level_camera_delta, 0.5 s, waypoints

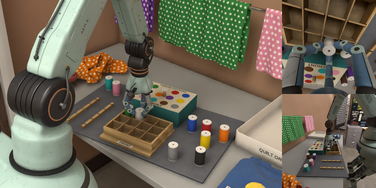R -5 748 1169, 0 100 1, -66 -1 75, 27, tips 0 -22 146, 19 11 146, -18 11 146. Base. Camera 1603, 0 50 86, 100 0 0

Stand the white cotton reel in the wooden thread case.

R500501500499499500509t500494500i505503500m495503500 B500500500
